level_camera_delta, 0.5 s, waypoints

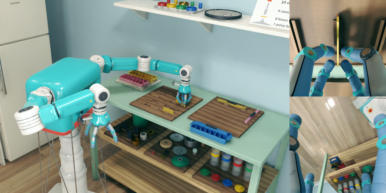R -177 801 1210, 0 100 0, 36 0 93, 126, tips 0 -73 123, 72 0 123, 0 72 123, -72 0 123. L 272 960 1875, -1 100 0, -11 0 99, 19, tips 0 16 123, 16 0 123, 0 -16 123, -16 0 123. Base. Camera 1006, 1 44 90, 100 -2 0

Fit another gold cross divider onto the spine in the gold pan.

R500500500m500500500r500500500 L500501500500500500490t500495500i495500500m500506500r505500500 B500500500
